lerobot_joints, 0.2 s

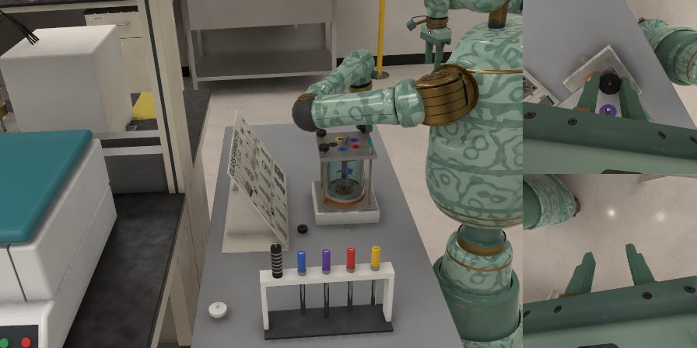R joints 115 75 -103 116 -120 114 -57, 389 -368 341, 0 0 -100, 87 -49 0, 44. L joints 78 21 -81 107 112 -106 21, 397 8 246, -1 -17 -98, -99 11 -1, 27. Torso joints 399. Base. Camera -481 1296 982, 63 -60 -50, -72 -70 -6
{"right_j1.pos": 114.5, "right_j2.pos": 74.7, "right_j3.pos": -103.3, "right_j4.pos": 116.3, "right_j5.pos": -120.4, "right_j6.pos": 114.1, "right_j7.pos": -57.0, "right_grip.pos": 40, "left_j1.pos": 78.4, "left_j2.pos": 20.8, "left_j3.pos": -80.6, "left_j4.pos": 106.6, "left_j5.pos": 112.1, "left_j6.pos": -106.3, "left_j7.pos": 21.2, "left_grip.pos": 25, "t1.pos": 398.6, "forward.pos": 0.0, "left.pos": 0.0, "turn_left.pos": 0.0}

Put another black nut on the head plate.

{"right_j1.pos": 114.5, "right_j2.pos": 74.6, "right_j3.pos": -103.3, "right_j4.pos": 116.3, "right_j5.pos": -120.4, "right_j6.pos": 114.1, "right_j7.pos": -57.0, "right_grip.pos": 40, "left_j1.pos": 78.2, "left_j2.pos": 20.8, "left_j3.pos": -80.5, "left_j4.pos": 106.6, "left_j5.pos": 112.0, "left_j6.pos": -106.5, "left_j7.pos": 21.3, "left_grip.pos": 0, "t1.pos": 398.9, "forward.pos": 0.0, "left.pos": 0.0, "turn_left.pos": 0.0}
